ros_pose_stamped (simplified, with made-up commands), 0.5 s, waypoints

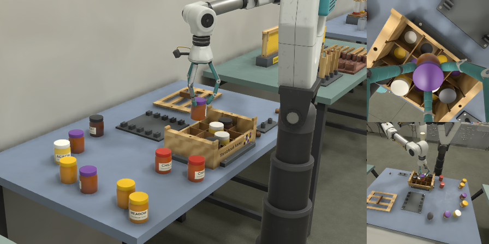R 389 -264 170, 0 0 -100, -10 -100 0, 47, tips 0 -29 199, 26 16 199, -27 16 199. Base. Camera -217 1395 800, 34 -86 -37, -92 -38 3
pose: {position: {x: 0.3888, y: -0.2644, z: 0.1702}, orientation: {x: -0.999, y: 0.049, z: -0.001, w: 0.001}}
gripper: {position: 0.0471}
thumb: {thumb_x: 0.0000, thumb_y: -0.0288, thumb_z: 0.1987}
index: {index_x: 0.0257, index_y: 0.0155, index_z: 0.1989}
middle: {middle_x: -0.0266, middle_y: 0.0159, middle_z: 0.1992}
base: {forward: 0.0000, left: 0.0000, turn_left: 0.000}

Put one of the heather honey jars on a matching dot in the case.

pose: {position: {x: 0.3764, y: -0.3730, z: 0.1700}, orientation: {x: -0.994, y: 0.109, z: 0.000, w: 0.000}}
gripper: {position: 0.0326}
thumb: {thumb_x: 0.0000, thumb_y: -0.0171, thumb_z: 0.1963}
index: {index_x: 0.0112, index_y: 0.0071, index_z: 0.1950}
middle: {middle_x: -0.0116, middle_y: 0.0049, middle_z: 0.1952}
base: {forward: 0.0000, left: -0.0002, turn_left: 0.000}
